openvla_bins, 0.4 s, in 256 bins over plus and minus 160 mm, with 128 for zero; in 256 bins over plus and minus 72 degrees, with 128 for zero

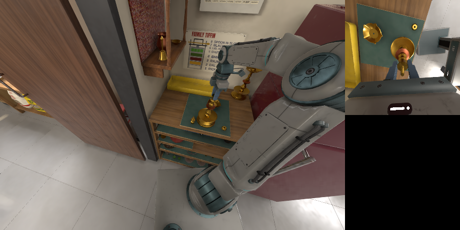R 239 -109 654, 0 64 76, 2 76 -64, 27. Base. Camera 671, 0 -65 -76

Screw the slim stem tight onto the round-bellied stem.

127 128 128 128 183 193 0 128 128 128
